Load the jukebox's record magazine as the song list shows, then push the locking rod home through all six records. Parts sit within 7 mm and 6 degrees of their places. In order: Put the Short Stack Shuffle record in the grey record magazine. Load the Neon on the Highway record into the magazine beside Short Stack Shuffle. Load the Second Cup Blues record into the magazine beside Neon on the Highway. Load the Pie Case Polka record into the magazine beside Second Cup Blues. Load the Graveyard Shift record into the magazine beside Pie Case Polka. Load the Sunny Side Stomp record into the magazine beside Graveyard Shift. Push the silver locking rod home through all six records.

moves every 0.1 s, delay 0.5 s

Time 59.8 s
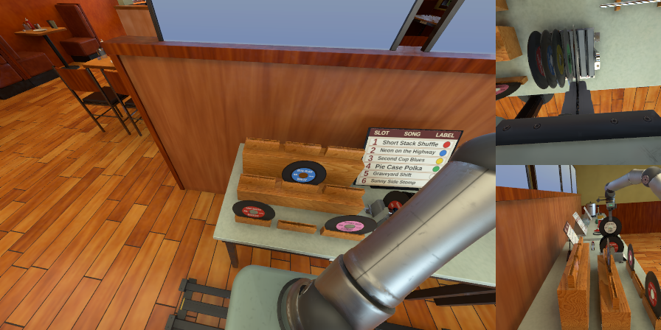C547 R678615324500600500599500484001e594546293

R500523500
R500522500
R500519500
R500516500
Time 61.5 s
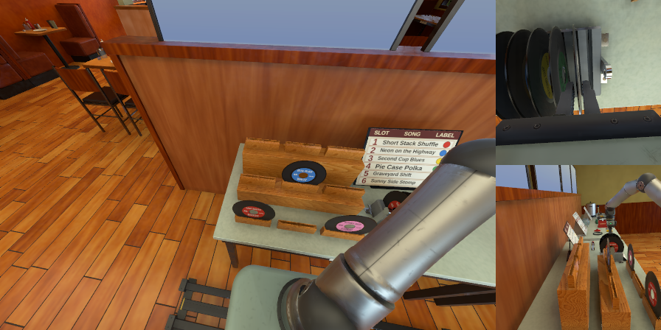C547 R678643324500600500599500484012e599551296

R496470499500501500500
R489474498500502500500
R480478498500506500500
R473481497500511500500
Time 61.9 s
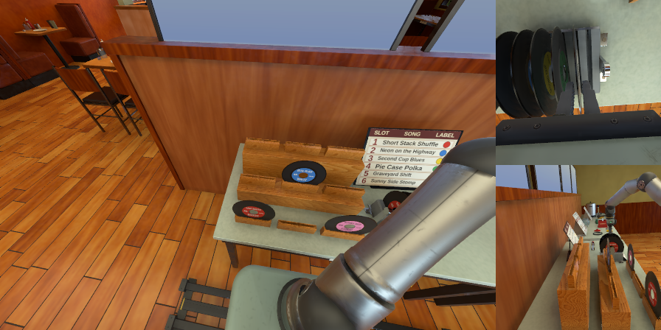C547 R678637324500600500599500484012e597550295

R470483496500515500500
R470486496500517500500
R470488497500518500512
R470489497500518501500
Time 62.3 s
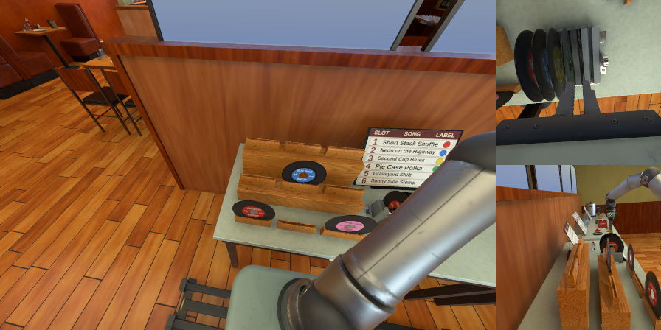C547 R673625323500600500598500479012e591543293

R470490496500518501500
R470491496500518500500
R470492497500518500500
R470493497500518501500
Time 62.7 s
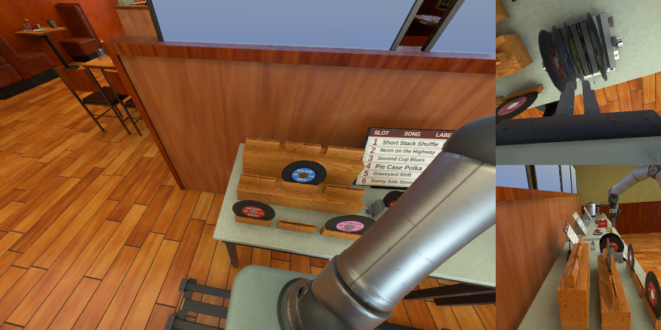C547 R660619322501600500590499456012e579534289

R469493496499518501500
R469494496499518500500
R469495496500518500500
R469497496500518501500
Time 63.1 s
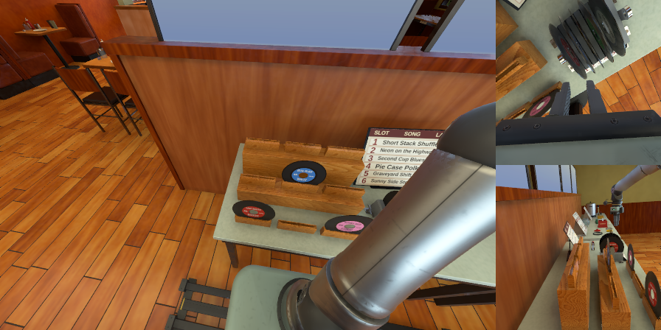C547 R646615320501600500574500433024e568528284

R468498497500518501500
R468500497500517500500
R469503496500518500500
R469506496500518501500
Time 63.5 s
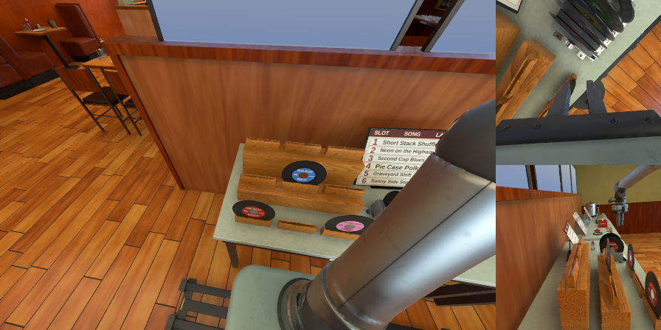C547 R633612319501600500552500415024e558523276

R470509497500518501500
R471512497500518500500
R473516497500517500500
R473519497500517500500
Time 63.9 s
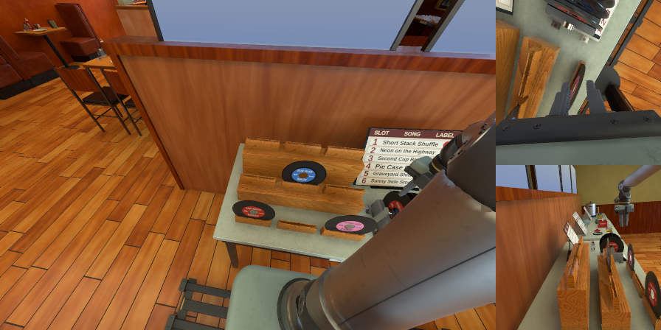C547 R619612317501600500527500404024e552520266

R477520497500514500500
R483521498500509500500
R489519499500505501500
R494515499
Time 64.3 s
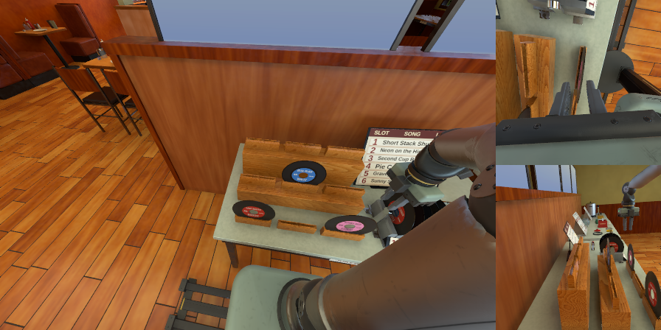C547 R606618316500600500500500400024e548519258

R498510499500501500500
hold
hold
hold
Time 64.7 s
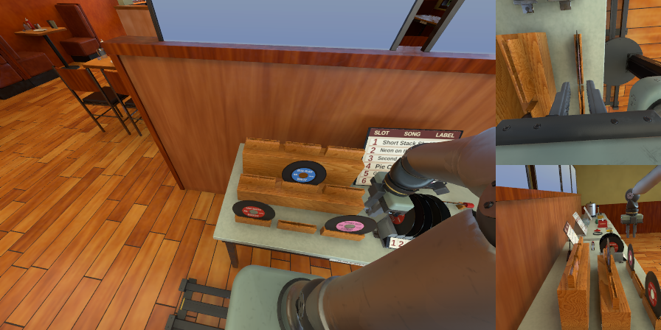C547 R598627315500600500485500401024e547519258

R500508501
R500516501
R500520500
R500520499
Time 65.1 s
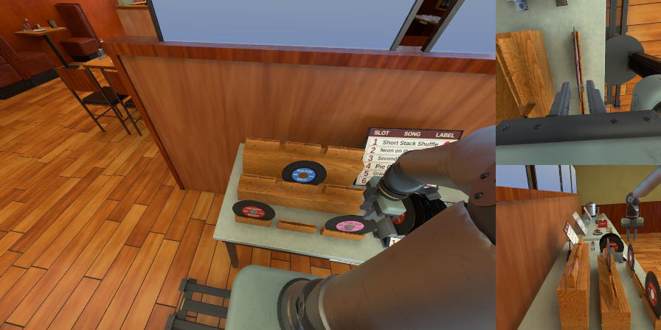C547 R597629314500600500484500401024e548519259

R500519500
R500517500
R500512500
R500506500
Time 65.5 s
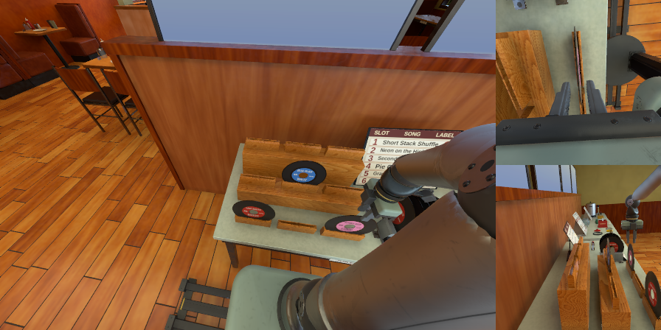C547 R597635315500600500484500401024e549520263

R500503500
hold
hold
R500500500500500500476
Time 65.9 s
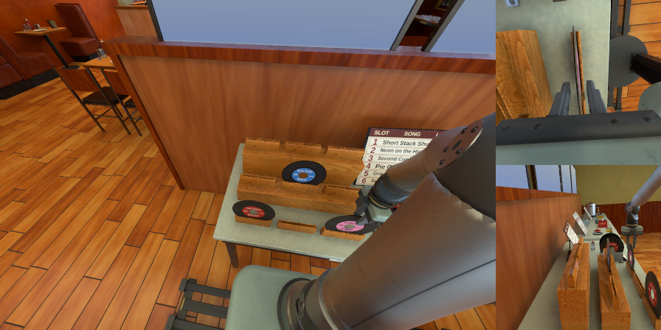C547 R597642315500600500484500401024e551521269

hold
hold
hold
R500498500
R500494500
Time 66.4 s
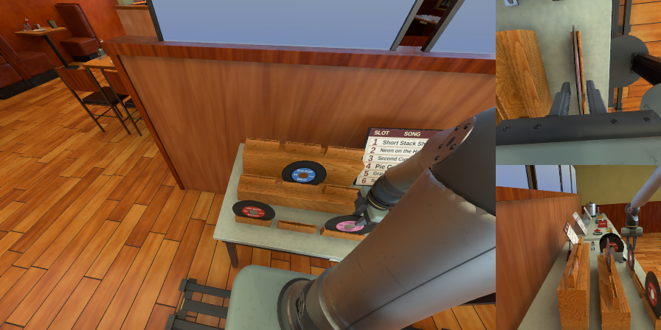C547 R597643315500600500484500401024e551521270

R500488500
R500483500
R500479500
R500481500
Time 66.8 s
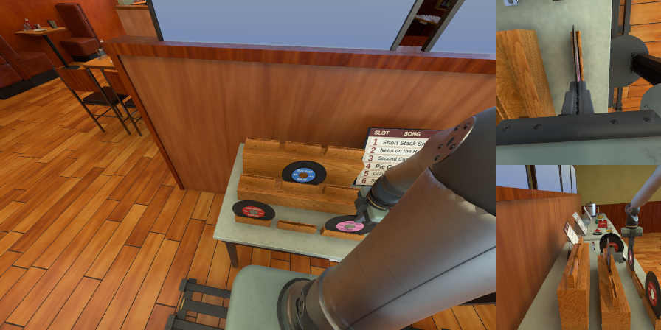C547 R597643315500600500484500401001e551521270

R500485500
R500492500
hold
hold
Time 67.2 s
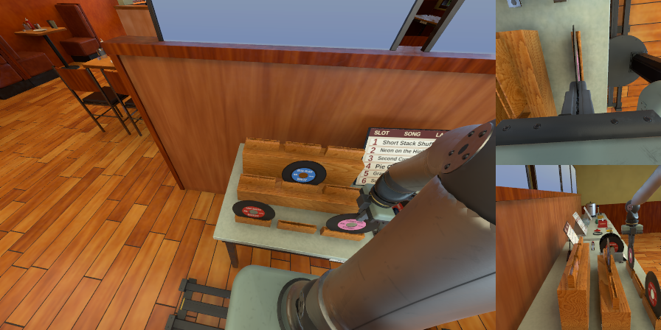C547 R597637315500600500484500401001e549520264

R500500500
hold
R502495500500499500500
R505487500
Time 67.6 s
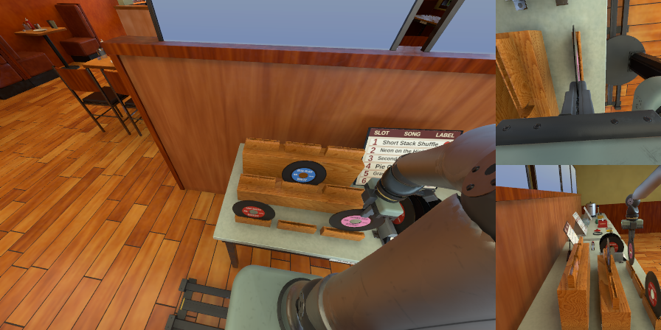C547 R597632315500600500484500401001e548519261

R512480500500497500500
R519475500500494500500
R525473500500491500500
R529472499500486500500
R532473500500483500500
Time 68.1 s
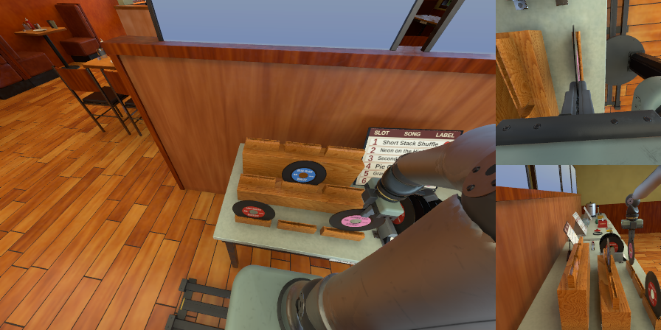C547 R598630315500600500485500401001e548519260

R532474500500482500500
R533476500500482500500
R533476500500482500500
R534477500500482500500
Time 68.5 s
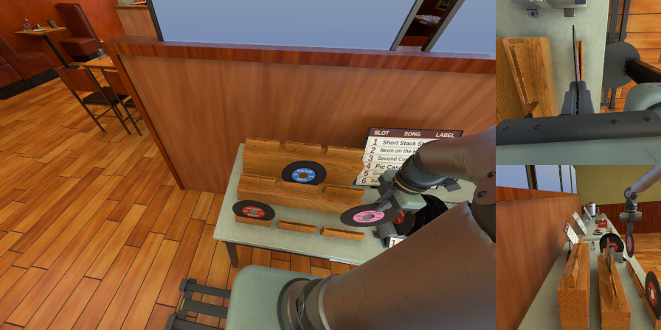C547 R607619315500600500496500400001e549519260

R534478500500482499500
R535479500500482499500
R536480500500482500500e517509524
R537482501500482500500
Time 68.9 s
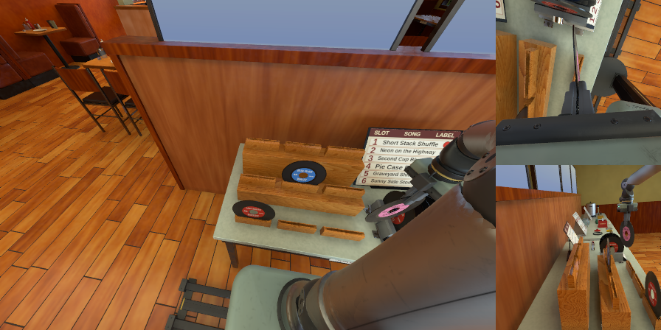C547 R621607314500600500523500403001e552520266

R537484503500481500500
R538486502500482500500
R539489502500482499500
R539492503500482499500
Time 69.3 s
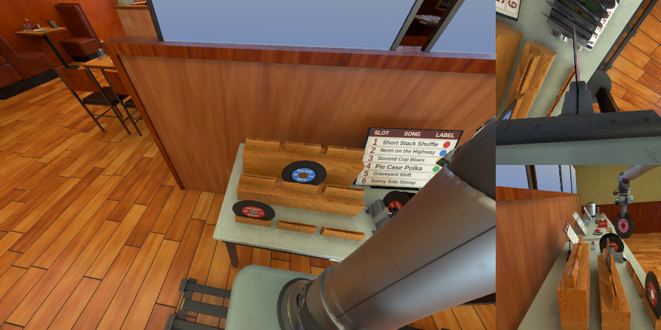C547 R637597314500600500549500413001e559523275

R540496504500482500500
R541501505500482500500
R540506506500482499500
R536513507500482499500
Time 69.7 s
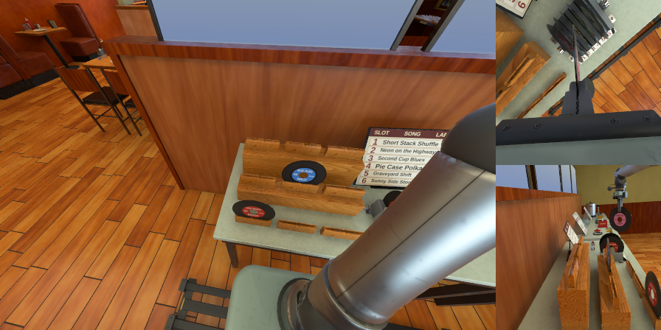C547 R653590315500600500572500430001e571529284

R532520509500483500500
R525527510500484500500
R515534510500487500500
R506538508500491499500
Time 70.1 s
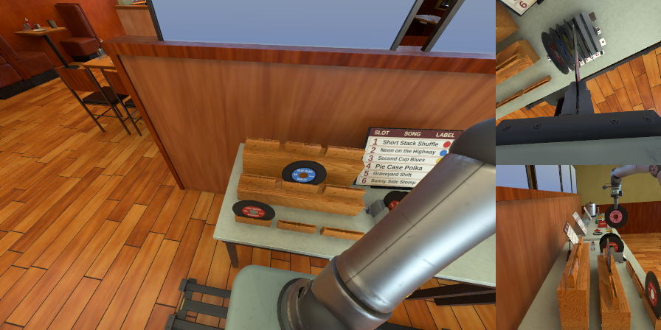C547 R671589317500600500588500453001e588539289

R502540505500494499500
R500539502
R500537500
R500533500
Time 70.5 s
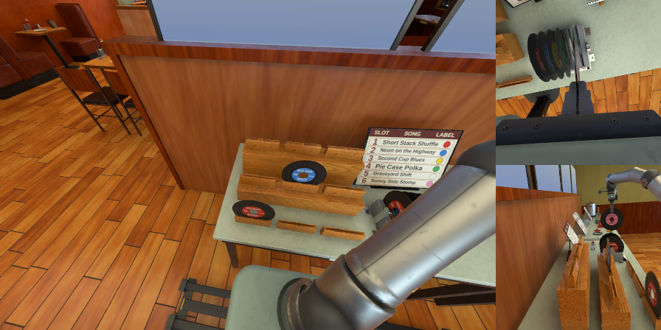C547 R684599321499600500597500477001e599550292

R500529500
R500526500
R499523500e501505506
R499522500e501505506
